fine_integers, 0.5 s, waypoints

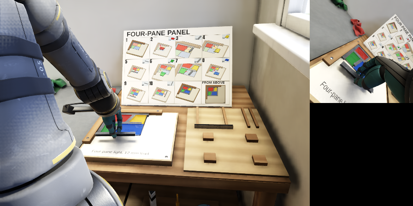R 467 95 908, 0 0 -100, 100 -1 0, 6, tips 13 29 104, 21 47 106, 5 48 105. Base. Camera -72 -122 1269, 88 16 -44, 14 -99 -7
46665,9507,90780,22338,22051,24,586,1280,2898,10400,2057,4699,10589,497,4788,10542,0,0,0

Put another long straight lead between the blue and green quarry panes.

46567,9486,89237,22810,21563,-97,0,1353,3856,10111,1935,4169,10418,498,4393,10298,-8,-14,0
